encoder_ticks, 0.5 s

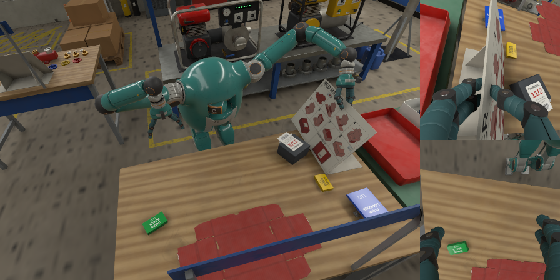R joints -6 106 71 125 128 -112 -35, 280 -340 1092, 0 -1 -100, 1 100 -1, 126, tips 0 -75 146, 12 74 147, -12 74 147. L joints 74 125 -57 98 -39 53 -109, 485 493 1046, 54 -31 -78, -20 -95 24, 0, tips 0 7 144, 12 -9 146, -12 -6 146. Torso joints 408. Base. Camera 1058 -402 1812, -64 22 -73, 40 91 -8
1982,3257,2856,3475,3501,773,1652,126,0,-75,146,12,74,147,-12,74,147,2889,3470,1394,3161,1602,2652,807,0,0,7,144,12,-9,146,-12,-6,146,408,0,0,2048

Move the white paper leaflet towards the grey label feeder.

1982,3259,2856,3474,3502,773,1652,126,0,-75,146,12,74,147,-12,74,147,2890,3460,1382,3134,1613,2659,781,0,0,-11,134,12,7,139,-12,8,139,408,0,0,2048
